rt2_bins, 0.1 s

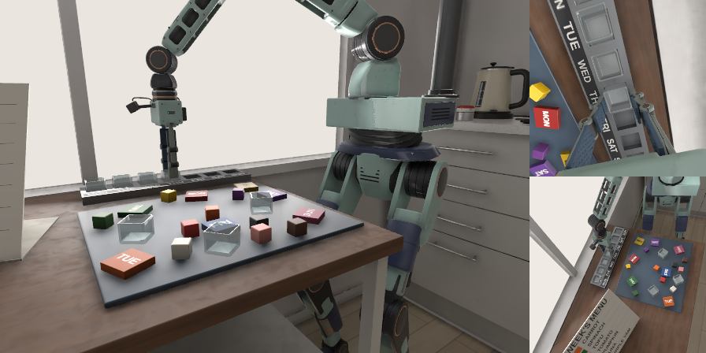R 472 -346 53, 0 0 -100, -19 -98 0, 43. Base. Camera 868 475 235, -66 -72 -23, -74 68 0

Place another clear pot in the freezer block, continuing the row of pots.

0 128 128 127 130 128 128 141 128 128 128
